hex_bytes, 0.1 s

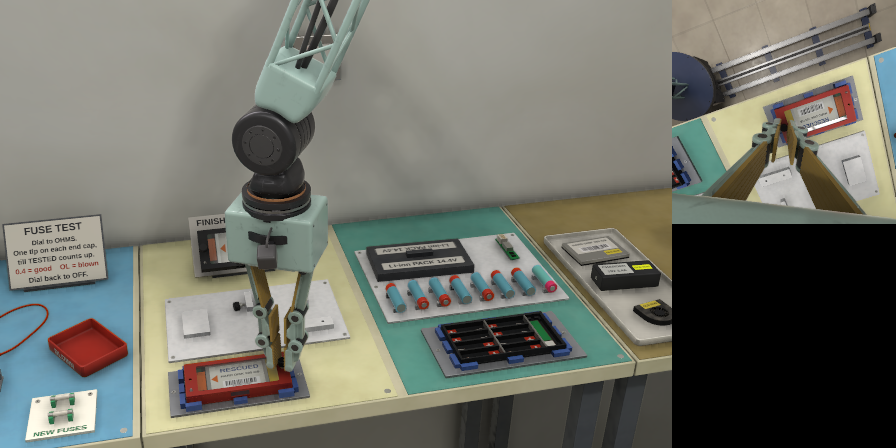R -81 721 949, -1 100 0, -97 -1 26, 13. Base. Camera 768, 0 48 88, 100 1 0

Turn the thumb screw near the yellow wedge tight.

8008008007F28009F5F20800800800
